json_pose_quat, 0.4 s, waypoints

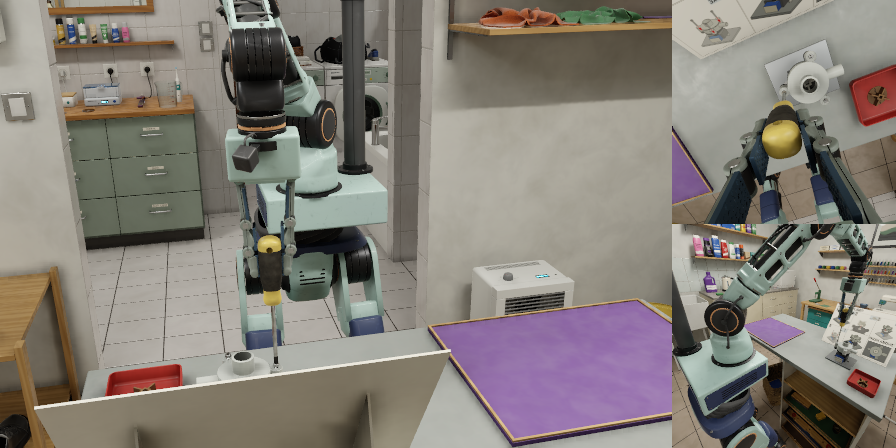R 587 -158 276, 0 0 -100, -12 -99 0, 31. Base. Camera 1452 -252 636, -92 20 -34, 22 97 -2
{"arm": {"position": [0.587, -0.158, 0.276], "rotation": [0.001, -0.998, 0.060, 0.000], "gripper": 0.031}, "base": [0.000, 0.000, 0.000]}

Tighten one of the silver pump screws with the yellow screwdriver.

{"arm": {"position": [0.589, -0.157, 0.274], "rotation": [0.002, -0.885, 0.466, 0.000], "gripper": 0.000}}
